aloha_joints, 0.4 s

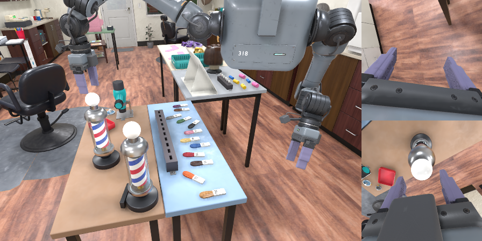R joints 7 123 -22 101 -71 29 4, 326 -615 351, 0 0 -100, 100 6 0, 70. L joints -30 3 -18 140 13 -82 93, 326 137 118, 42 -20 -88, -90 -5 -42, 94. Torso joints 536. Camera 1006 -120 641, -85 -19 -50, -21 98 -2
[-0.521, 0.060, -0.315, 2.436, 0.220, -1.435, 1.625, 1.00, 0.130, 2.139, -0.383, 1.757, -1.235, 0.508, 0.063, 0.74, 0.536]

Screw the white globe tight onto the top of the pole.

[-0.520, 0.060, -0.314, 2.436, 0.220, -1.436, 1.625, 1.00, 0.131, 2.119, -0.395, 1.767, -1.221, 0.480, 0.073, 0.74, 0.536]
